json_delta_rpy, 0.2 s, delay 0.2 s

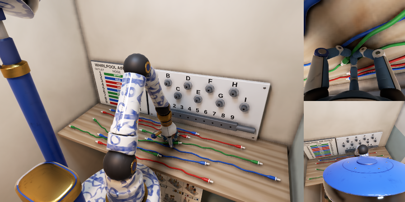R 480 11 882, 14 -9 -99, 86 50 7, 2, tips 0 -17 132, 5 1 133, -5 1 133. Base. Camera -286 -366 1655, 73 46 -50, 50 -87 -7

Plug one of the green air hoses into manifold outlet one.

{"arm": {"position": {"x": 1.5, "y": 8.4, "z": 15.3}, "rotation": {"roll": -0.1, "pitch": 0.3, "yaw": 1.5}, "grip": 0.03, "index": {"index_x": -1.0, "index_y": 0.1, "index_z": -0.5}, "middle": {"middle_x": -0.1, "middle_y": 0.0, "middle_z": -0.9}}}
